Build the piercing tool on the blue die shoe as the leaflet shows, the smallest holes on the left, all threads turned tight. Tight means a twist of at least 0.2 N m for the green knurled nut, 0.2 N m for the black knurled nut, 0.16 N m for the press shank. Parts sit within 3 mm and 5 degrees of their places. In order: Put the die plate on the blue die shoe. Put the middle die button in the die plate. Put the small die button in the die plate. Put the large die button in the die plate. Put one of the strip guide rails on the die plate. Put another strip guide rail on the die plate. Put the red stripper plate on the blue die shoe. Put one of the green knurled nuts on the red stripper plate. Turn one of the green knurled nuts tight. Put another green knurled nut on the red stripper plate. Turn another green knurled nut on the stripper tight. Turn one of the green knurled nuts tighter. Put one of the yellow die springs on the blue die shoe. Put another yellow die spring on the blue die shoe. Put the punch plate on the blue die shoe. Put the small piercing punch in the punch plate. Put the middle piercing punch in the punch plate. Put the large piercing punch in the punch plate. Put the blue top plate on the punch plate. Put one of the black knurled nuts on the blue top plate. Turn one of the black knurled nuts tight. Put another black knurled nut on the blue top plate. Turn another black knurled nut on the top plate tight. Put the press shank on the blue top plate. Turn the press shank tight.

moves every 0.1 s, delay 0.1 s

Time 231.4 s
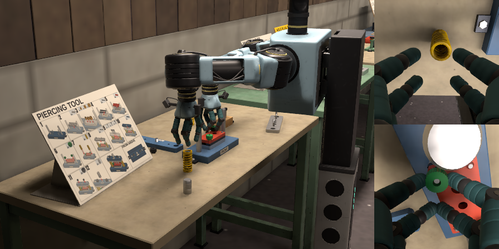C518 R520648700500600500563499422018t518483630i519518631m481506627r481494627e568587759 L498639640500600500553500585033t519525631i519475631m481475631r481525631e497566565

R499499509500563501500i500485494m500497499r500503499
R500499508500553501500t500509498i500486495m500498500r500501500
R501499505500534500500t500508498i500488496m500499500r500500501
R501499503500517500500t500507498i500489496m500501500r500499500
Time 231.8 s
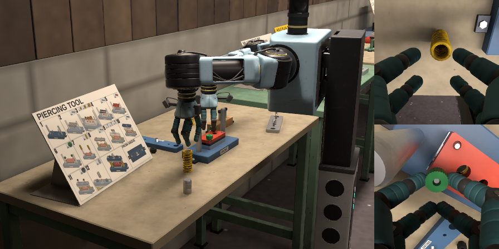C518 R519648703500600500494500400019t518483631i519518631m481507628r481493627e570588760 L498639640500600500553500585033t519525631i519475631m481475631r481525631e497566565

Rt500505498i500491497m500503501r500497501
Rt500504499i500493498m500505501r500496501
Rt500503499i500494498r500495501
Rt500502499i500496499r500497501
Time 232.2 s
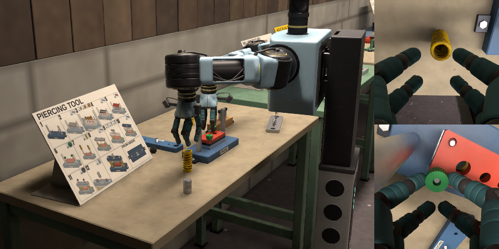C518 R519648704500600500485500401020t518482631i519518631m481510628r481490628e570588760 L498639640500600500553500585033t519525631i519475631m481475631r481525631e497566565

Rt500501500i500498500m500499500r500501500
R501500499500496500500t500499500i500501500
R501500496500480500500t500497500i500503500m500501500r500499500
R501500493500461500500t500495500i500504500m500503500r500497500
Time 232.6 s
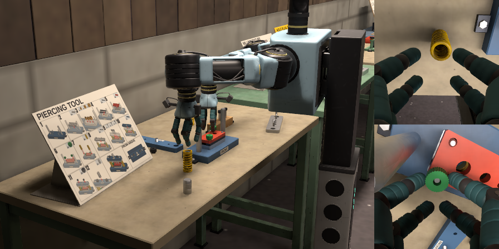C518 R519648704500600500487500401023t518481631i519520631m481510629r481490629e570588760 L498639640500600500553500585033t519525631i519475631m481475631r481525631e497566565

R502500491500447500500
R504499491500440500500t500499500i500501500m500507501r500493501
R506499491500438500500m500508502r500492502
R507499492500437500500m500507502r500493502
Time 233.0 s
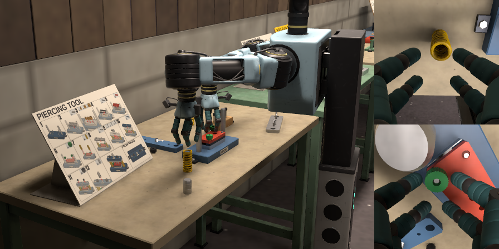C518 R519648701500600500534500406030t518477631i519523632m481514629r481486629e569587759 L498639640500600500553500585033t519525631i519475631m481475631r481525631e497566565

R508500493500437500500m500505501r500495501e497492500
R509500494500436500500m500503501
R510500496500436500500
R510499497500440500500t500499500r500499500
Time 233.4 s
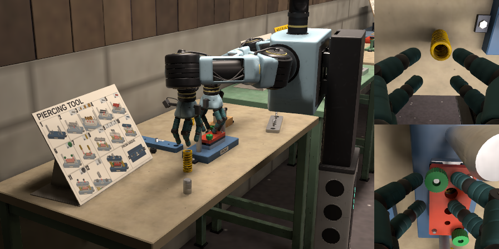C518 R521648699500600500591500458029t518478631i519523632m481522631r481478631e568585759 L498639640500600500553500585033t519525631i519475631m481475631r481525631e497566565

R507499499500456500500m500501500
hold
R503500500500490500500
hold
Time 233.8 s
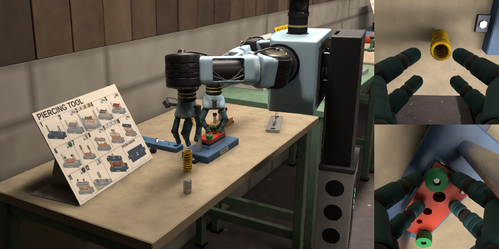C518 R523648698500600500600500503030t518477631i519523632m481522631r481478631e568584759 L499639640500600500553500585033t519525631i519475631m481475631r481525631e497566565

hold
hold
Rt500512500i500488499m500488500r500511500
Rt500507499i500489497m500490498r500509498
Rt500503500i500496500m500497500r500503500
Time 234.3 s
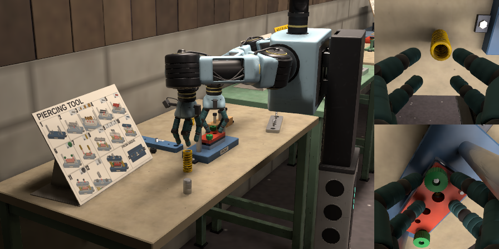C518 R523648698500600500600500505025t518480631i519521631m481520631r481480631e568584759 L498639640500600500553500585033t519525631i519475631m481475631r481525631e497566565

Rt500500499i500500499m500496500r500504500
Rr500502501
Ri500499500r500503501
Rt500508497i500488496m500491496r500509496
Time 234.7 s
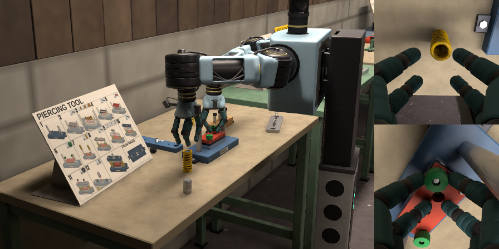C518 R523648698500600500600500504023t518480631i519519631m481513631r481486631e568584759 L498639640500600500553500585033t519525631i519475631m481475631r481525631e497566565

Rt500518493i500473488m500478488r500522488
Rt500526487i500462477m500468478r500532478
Rt500526487i500462476
Rt500526487i500462476r500527481
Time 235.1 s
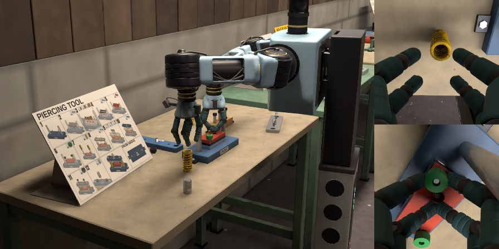C518 R523648699500600500600500504018t518483630i519517631m481505627r481495627e568584759 L498639640500600500553500585033t519525631i519475631m481475631r481525631e497566565

hold
R500499500500508500500
R498499500500522500500
R496499501500534500500
R495499501500542500500
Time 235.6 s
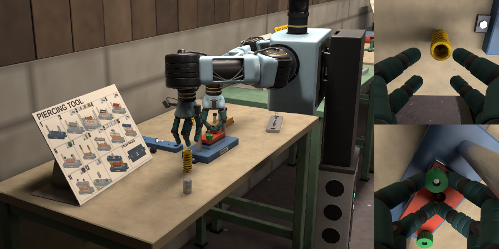C518 R523648699500600500600500496017t518483630i519517631m481505627r481495627e568584759 L498639640500600500553500585033t519525631i519475631m481475631r481525631e497566565

R495499502500546501500
R495499503500547501500e499502499
R496499503500539501500
R498499502500525500500
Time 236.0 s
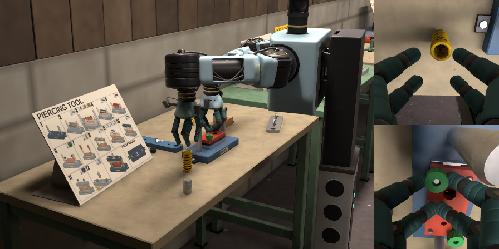C518 R521648699500600500587500450017t518483630i519517631m481505627r481495627e568586759 L498639640500600500553500585033t519525631i519475631m481475631r481525631e497566565

hold
hold
hold
R501499500
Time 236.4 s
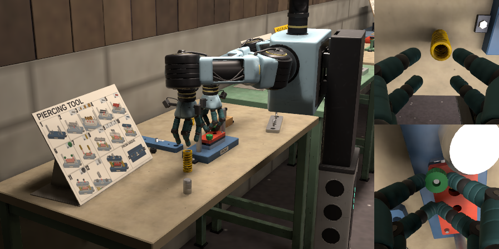C518 R520648700500600500574500433017t518483630i519517631m481505627r481495627e568586759 L498639640500600500553500585033t519525631i519475631m481475631r481525631e497567565

R501499500501502500500
R500499501501512500500
R498499503500524500500
R498499504500533500500
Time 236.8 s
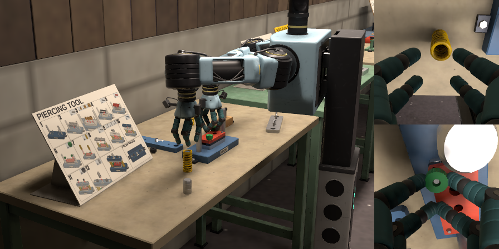C518 R520648700500600500570500428017t518483630i519517631m481505627r481495627e568586759 L498639640500600500553500585033t519525631i519475631m481475631r481525631e497567565

R498499505500537500500
R498499505500538500500
R499499505500536500500
R499499504500527500500
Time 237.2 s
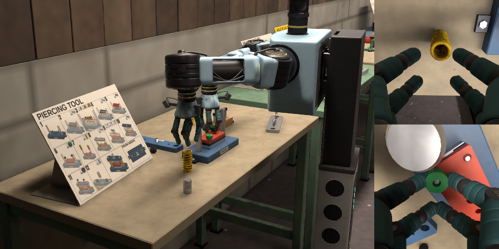C518 R519648701500600500537499407017t517483630i519517631m481505627r481495627e569587759 L498639640500600500553500585033t519525631i519475631m481475631r481525631e497567565

hold
hold
hold
Rt502525488i499462475
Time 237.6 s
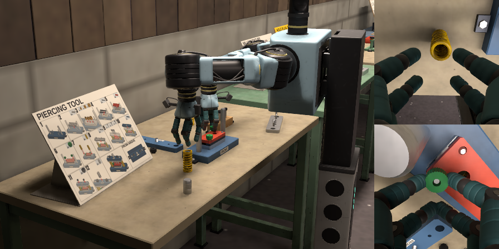C518 R519648702500600499520499402017t517483630i519517631m481505627r481495627e569588759 L499639640500600500553500585033t519525631i519475631m481475631r481525631e497567565

R501499500
R501499501501507501500
R501499503501518500500
R501499504500522500500
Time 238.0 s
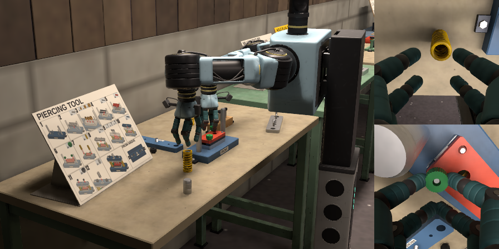C518 R519648702500600500516500401017t518483630i519517631m481505627r481495627e569588759 L498639640500600500553500585033t519525631i519475631m481475631r481525631e497567565

R501499503500517500500
hold
hold
R501499500500502500500
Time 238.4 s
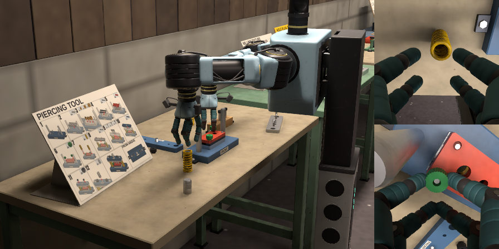C518 R519648703500600500500500400017t518483630i519517631m481505627r481495627e570588760 L499639640500600500553500585033t519525631i519475631m481475631r481525631e497567565

hold
hold
R501499501500509500500
R501499503500515500500
R501499503500515500500
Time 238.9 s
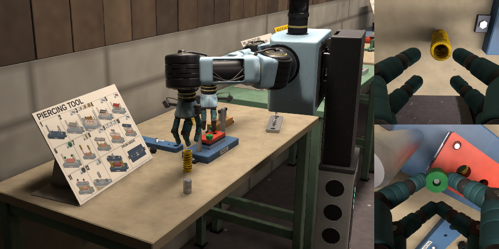C518 R519648703500600500497500400017t518483630i519517631m481505627r481495627e570588760 L498639640500600500553500585033t519525631i519475631m481475631r481525631e497567565

hold
R501499501
hold
Ri499461475
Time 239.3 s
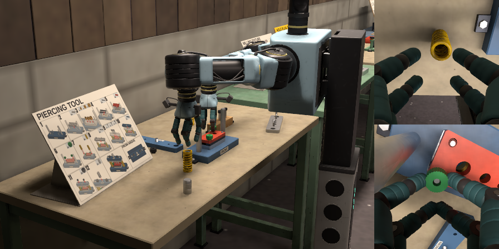C518 R519648704500600500485500401017t518483630i519517631m481505627r481495627e571589760 L498639640500600500553500585033t519525631i519475631m481475631r481525631e497567565

hold
Rt500513495i499478490m500485492r500515492 L501495501t500499500i500503500m500503500r500497500
Rt500501500i500501500m500499500r500499500 L502487501500499500500t500493498i500511497m500511497r500489497
Rt500498500i500502500m500502500r500498500 L504474505500494500500t500498499i500504499m500504499r500496499
Rt500496500i500503500m500504500r500496500 L507461512500486500500t500492498i500511497m500511497r500489497
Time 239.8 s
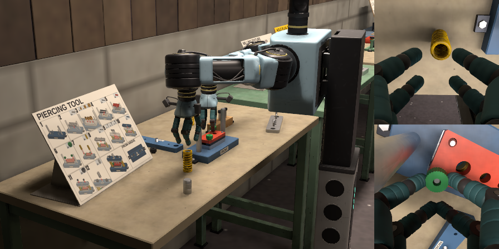C518 R519648704500600500485500401019t518483630i519518631m481505628r481494628e571589760 L498637640500600500553500585028t519523630i519479630m481479630r481521630e497566565

Rt500496500i500503500m500504500r500497500 L510458521500474500500t500502502i500496502m500496502r500505502
Rm500503500 L514466529500461500500t500503502e492480529
Rt501500500i500501500m500508501r500493501 L517479534500451500500m500493502r500507502e491481537
Rt501500500m500510502r500491502 L518489537499444500500e490486540
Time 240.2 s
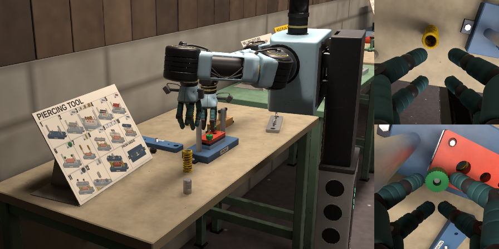C518 R519648704500600500484500401027t518479630i519522631m481509628r481490628e571589760 L501626645500600501531499595024t519521631i519481630m481481631r481520631e496561570

R501495500t500497501i500502500m500512503r500488503 L519496538500440500500e492489544
R501487500m500510502 L519498538500438501500
R499475507i500502500r500493501 L519499538500437501500
R496463519500499500500t500499500e506481508 L519499538500437501500
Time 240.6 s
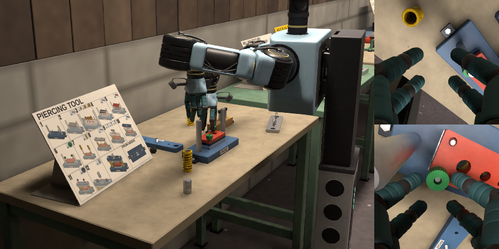C518 R519647704500600500484500401031t518476631i519524631m481521631r481479631e571588760 L506623658500600500468500595028t519523631i519478631m481478631r481523631e493557583

R492461536500498500500e513478512 L519500539501437500500
R488469554500497500500e520481514 L519500539501437500500
R485481567500497500500m500501500e524486514 L519504538501440500500
R483491574501497500500 L518510536500446501500
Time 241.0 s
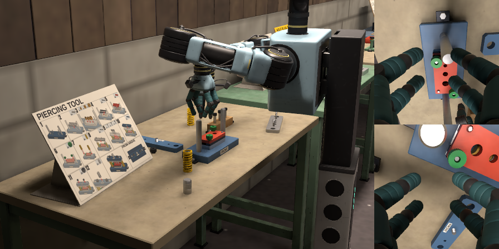C518 R516636713500600500486500401033t518476631i519525631m481524631r481475631e574582763 L512623670500600500415500552029t519523631i519478631m481477631r481523631e493554598

R482496577501497500500 L515523530500457501500
R482498578501496500500 L511539521501470500500
R482499578501496500500 L507545512501482500500
R481499578501496501500 L504542505
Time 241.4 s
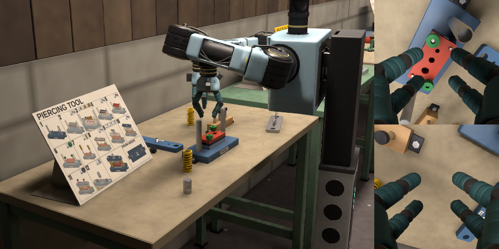C518 R511634738501600499490499401033t518475631i519525631m481525631r481475631e581580767 L517629681500600499400500503029t519523631i519478631m481477631r481523631e495555611

R482500575501496501500 L502530500
R484503570
R488508557502497501500
R492514539
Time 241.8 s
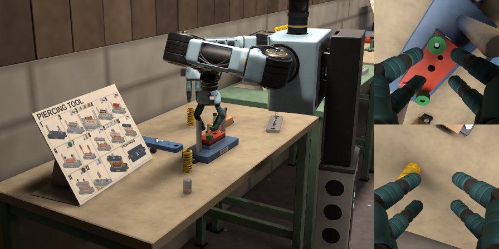C518 R505634760500600498494499400033t518475631i519525631m481525631r481475631e581579767 L518640682500600499400500495029t519523631i519478631m481477631r481523631e495560614

R495515522
R498511510 L500500499
R499505503501500500500
hold
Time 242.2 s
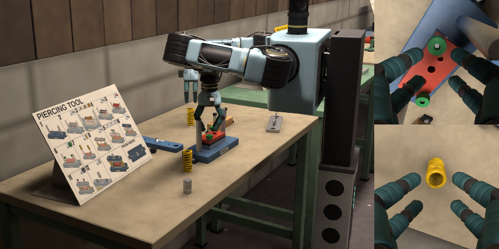C518 R503638773500600499496499400033t518475631i519525631m481525631r481475631e579580766 L518641682500600500400500495029t519523631i519478631m481477631r481523631e495561614

hold
hold
L501503498
L501507498
L501510498
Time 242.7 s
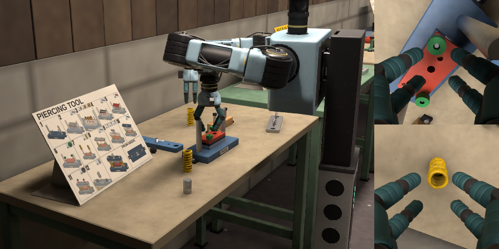C518 R502639773500600500496500400033t518475631i519525631m481525631r481475631e579580766 L518641682500600500400500495029t519523631i519478631m481477631r481523631e495561614

L500511498
L500510498
L500508499
L501509499
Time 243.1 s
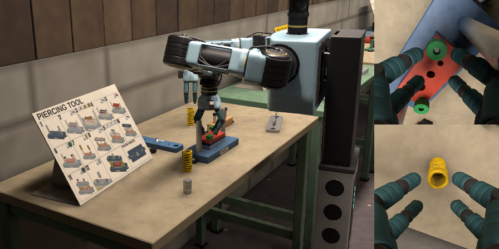C518 R502639773500600500496500400033t518475631i519525631m481525631r481475631e579580766 L518644682500600500400500495029t519523631i519478631m481477631r481523631e495563615

L501509499
L501508498
hold
hold
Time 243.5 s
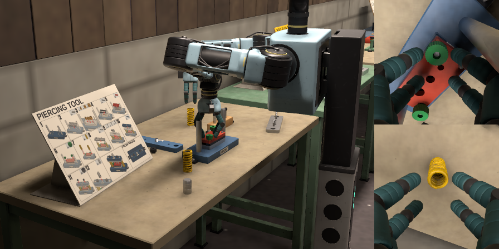C518 R502639773500600500496500400033t518475631i519525631m481525631r481475631e579580766 L518648682500600500400500495029t519523631i519478631m481477631r481523631e495564615

hold
hold
Lt500488500i500511500m500511500r500488500
Lt500493498i500510497m500510497r500490497
Lt500496500i500504500m500504500r500496500
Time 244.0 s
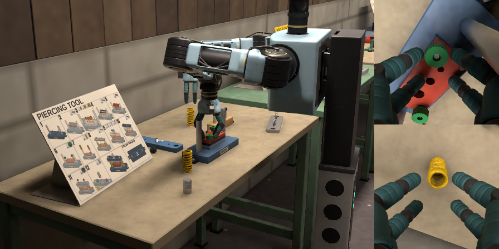C518 R502639773500600500496500400033t518475631i519525631m481525631r481475631e579580766 L518648682500600500400500495024t519520632i519480631m481479631r481520631e495564615

Lt500500499i500500499m500504500r500496500
hold
Lt500498499i500503499r500498500
Lt500487495i500519493m500514493r500486493
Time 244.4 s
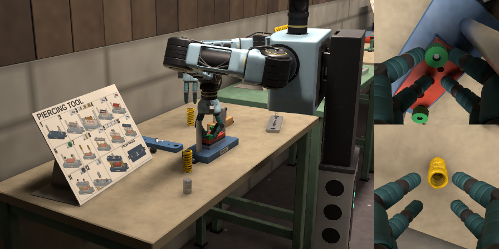C518 R502639773500600500496500400033t518475631i519525631m481525631r481475631e579580766 L518648682500600500400500495022t519519631i519480631m481487631r481513631e495564615

Lt500477490i500533483m500527484r500473484
Lt500473486i500540476m500532478r500468478
Lm500527481r500473481
Li500539475
hold
L502499498500507500500
L504499498500521500500
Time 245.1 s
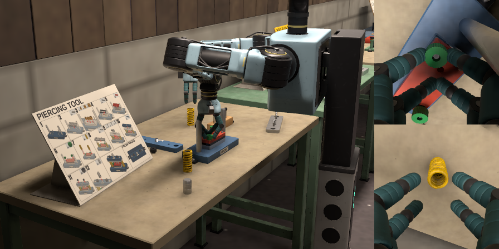C518 R502639773500600500496500400033t518475631i519525631m481525631r481475631e579580766 L518648682500600500400500495017t518516630i519483631m481495627r481505627e495564615

L506499498500535500500
L508499497500543500500
L508499496500546500500
L507499496501547499500
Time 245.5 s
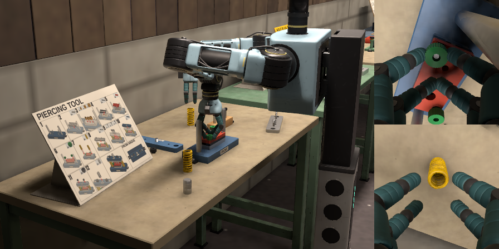C518 R502639773500600500496500400033t518475631i519525631m481525631r481475631e579580766 L519648682500600500402500519017t519516630i519483631m481495627r481505627e495565615

L507498498501540499500e500497499
L506498500501526500500e501498502
hold
Lt499476488i500535477
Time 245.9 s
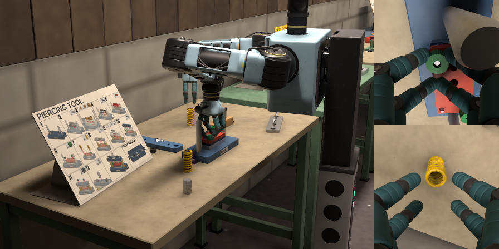C518 R502639773500600500496500400033t518475631i519525631m481525631r481475631e579580765 L520648679500600500423500564012t520514629i519486630m481495627r481505627e494564614

R503500501 L505498504
hold
Lt499482492i501528485m500521487r500479487
Lt499494498i500510496m500507496r500493496
Lt500501500i500499500m500499500r500501500
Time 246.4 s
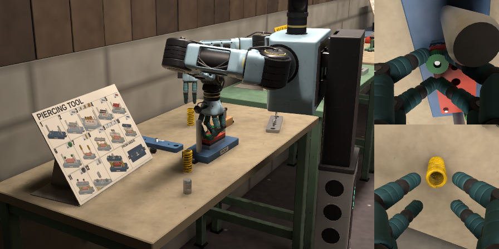C518 R502639773500600500496500400033t518475631i519525631m481525631r481475631e579580766 L520648679500600500426500567012t520514629i519486630m481495627r481505627e494564614

Lt500503500i500497500m500497500r500503500
Lt499504500i500496500m500496500r500504500
Lt499505500i500495500m500489502r500511502
Lt498506501i500495500m500488503r500512503
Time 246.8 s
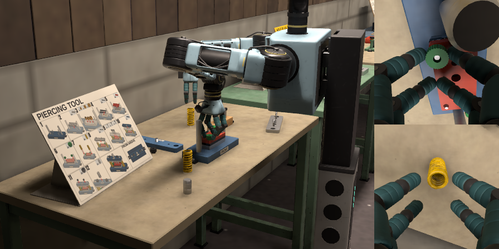C518 R502639773500600500496500400033t518475631i519525631m481525631r481475631e579580766 L521648681500600500426499567021t521519630i519481631m481492628r481508628e495564615

Li500497500m500489502r500511502
Lt499500500i500499500m500493501r500507501
Lm500496501r500504501
hold
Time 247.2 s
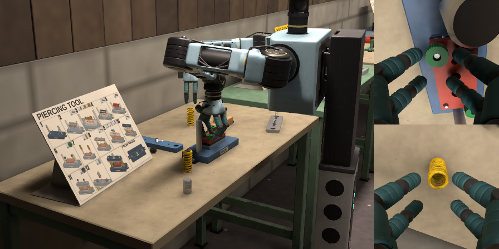C518 R502639773500600500496500400033t518475631i519525631m481525631r481475631e579580766 L521648681500600501426499567031t519524631i519477631m481480630r481520630e495564615

hold
Lt500489500i500511500m500511500r500489500
Lr500489500
L500500499t500497500i500503500m500502500r500498500
Lt500493496i500514494m500511495r500489495
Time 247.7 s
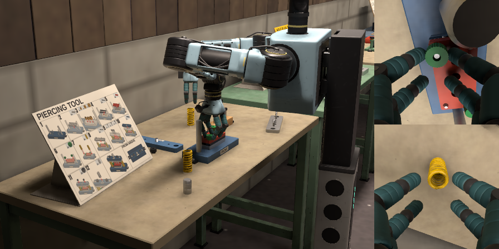C518 R502639773500600500496500400033t518475631i519525631m481525631r481475631e579580766 L521648681500600501426499567021t519518632i519481632m481485631r481515631e495564615

Lt500483491i500529485m500524486r500476486
Lt500476487i500537477m500532479r500468479
Lm500523484r500477484
Lt500475487i500538476m500525483r500475483
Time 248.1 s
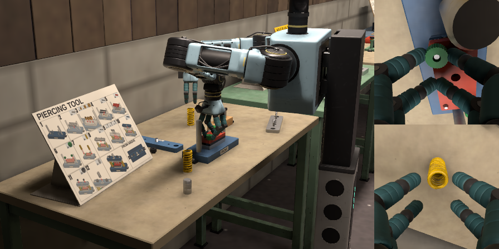C518 R502639773500600500496500400033t518475631i519525631m481525631r481475631e579580766 L521648681500600500426500567018t519517630i519483631m481495626r481505626e495564615

L502499499500507500500t500475488
L503499497500518500500
L504499496500529500500
L504499495500536500500
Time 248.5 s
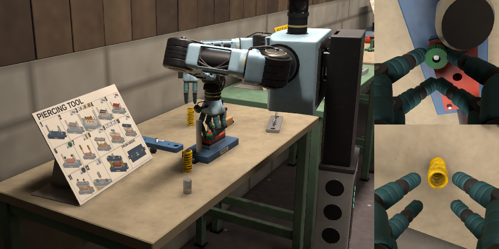C518 R502639773500600500496500400033t518475631i519525631m481525631r481475631e579580766 L521648680500600500433500574017t519516630i519483631m481495626r481505626e495564615

L504499494500539500500
L505498494500540500500
L504499495500534500500
L506498497
